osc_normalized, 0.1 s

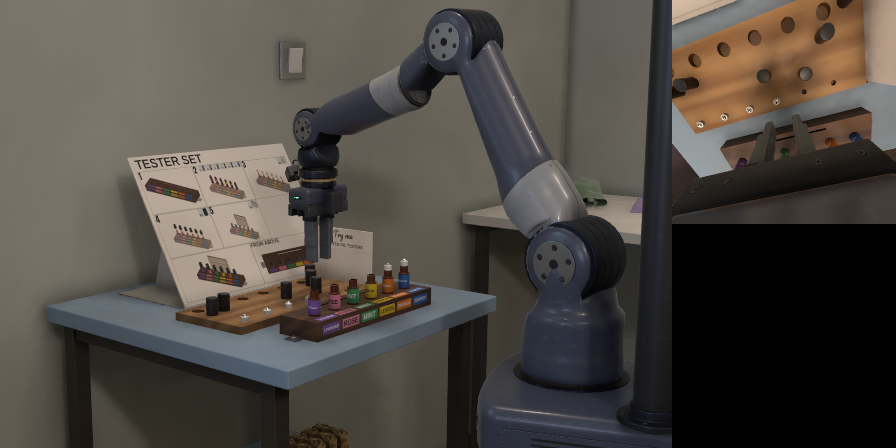R 528 -197 903, 0 0 -100, -31 -95 0, 26. Base. Camera -87 1387 1240, 34 -93 -16, -94 -35 0

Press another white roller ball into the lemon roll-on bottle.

[0.029, 0.008, -0.070, 0.002, -0.001, 0.006, 0.53, 0.000, 0.000, 0.000]
